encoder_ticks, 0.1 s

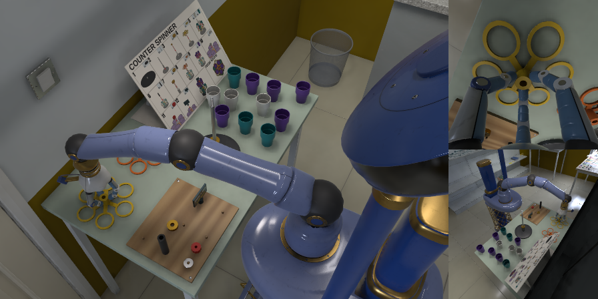R joints -17 64 -3 50 3 66 95, 668 166 31, 0 0 -100, 15 -99 0, 24, tips 0 -21 147, 17 10 147, -17 10 147. Torso joints 528. Base. Camera -27 550 1156, 33 -51 -79, -86 -51 -2
1859,2781,2010,2612,2085,2798,3132,24,0,-21,147,17,10,147,-17,10,147,528,0,0,2048

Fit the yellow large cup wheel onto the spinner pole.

1860,2761,2009,2619,2085,2809,3130,7,0,-7,141,1,0,137,0,0,138,528,0,0,2048
